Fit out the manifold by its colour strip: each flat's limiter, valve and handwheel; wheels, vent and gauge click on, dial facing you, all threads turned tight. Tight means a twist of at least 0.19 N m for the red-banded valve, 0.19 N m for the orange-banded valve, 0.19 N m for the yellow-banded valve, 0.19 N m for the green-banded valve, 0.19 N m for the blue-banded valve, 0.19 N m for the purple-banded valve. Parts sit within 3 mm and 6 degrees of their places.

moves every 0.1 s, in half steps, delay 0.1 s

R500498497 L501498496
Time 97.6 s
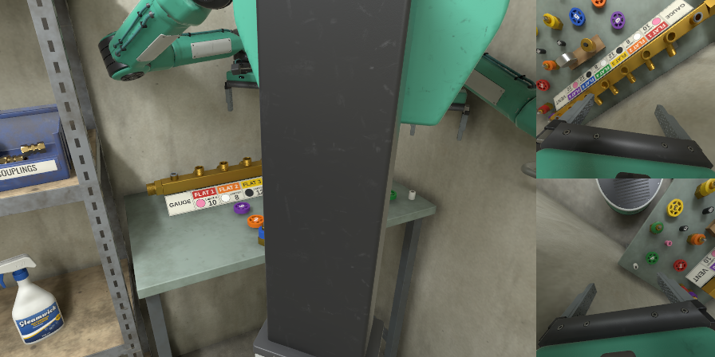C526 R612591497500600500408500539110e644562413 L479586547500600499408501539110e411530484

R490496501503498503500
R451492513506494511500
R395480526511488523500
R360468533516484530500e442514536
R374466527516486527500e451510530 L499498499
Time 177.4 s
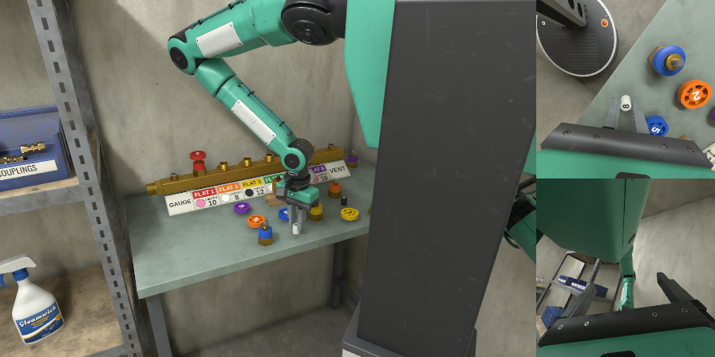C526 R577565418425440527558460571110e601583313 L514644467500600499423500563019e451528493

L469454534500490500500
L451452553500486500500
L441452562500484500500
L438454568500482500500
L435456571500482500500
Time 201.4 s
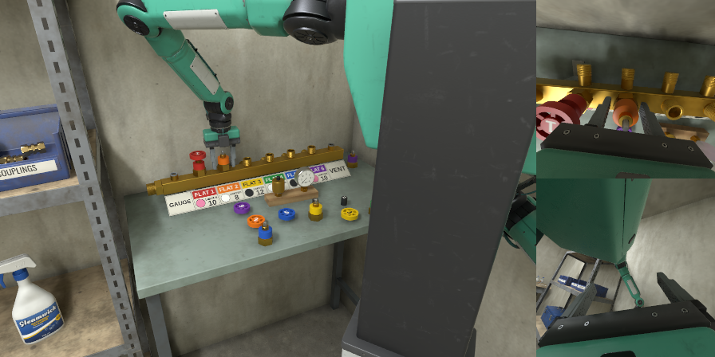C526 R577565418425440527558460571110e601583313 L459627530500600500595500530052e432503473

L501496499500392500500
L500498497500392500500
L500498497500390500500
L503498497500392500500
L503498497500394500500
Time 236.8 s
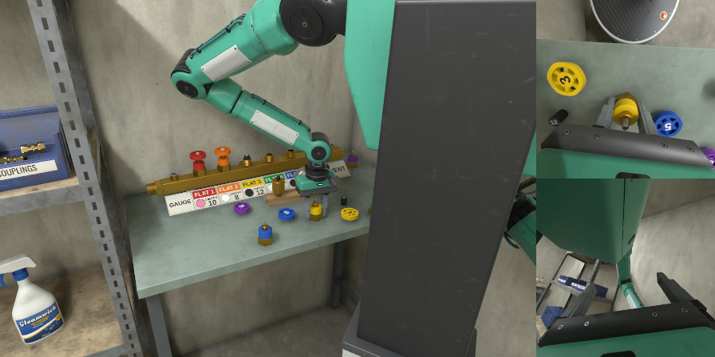C526 R577565418425440527558460571110e600583313 L530648486500600500404500474038e452542487

hold
L501488499
L501470499500498500500
L494450506500494500500
L482434516500488500500
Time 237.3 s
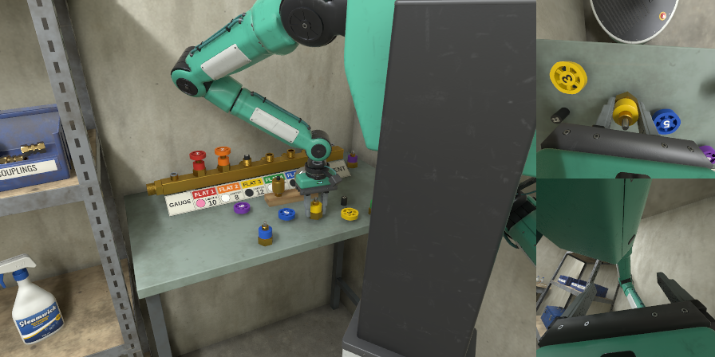C526 R577565418425440527558460571110e600583313 L530645486500600499404500473038e452540488

L466428531500484500500
L453430544500482500500
L445436553500480500500
L439440555500480500500
L438444560501480501500
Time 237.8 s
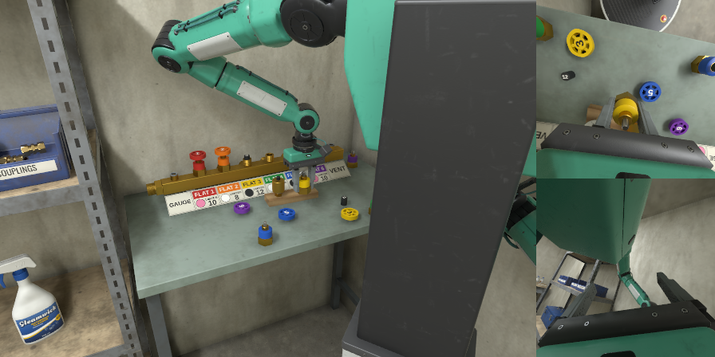C526 R577565418425440527558460571110e600583313 L520628496500600499409500459038e442523485

L437450561501480501500
L435454562500480500500
L432456565500480500500
L432460565500480500500
L432464565501480501500
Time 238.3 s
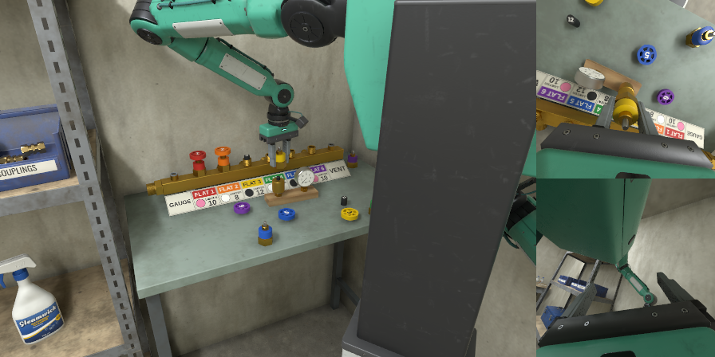C526 R577565418425440527558460571110e600583313 L502616514500600499418500443038e435507478

L431470567501480501500
L430476568501480501500
L437488561500480500500
L446502551500484500500
L461514537501488501500
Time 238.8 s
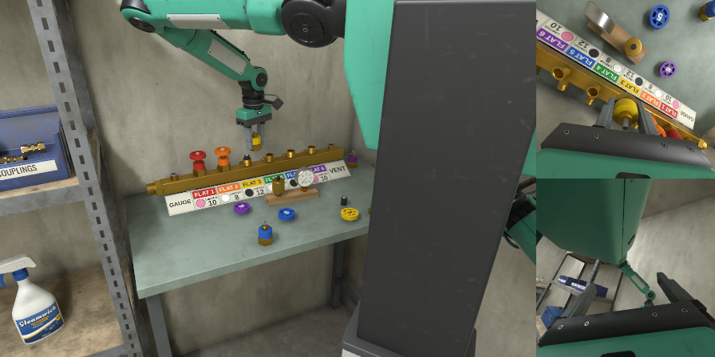C526 R577565418425440527558460571110e600583313 L484610532500600499430499428038e433501475

L477524520501490501500
L492520506
L497508500
hold
hold
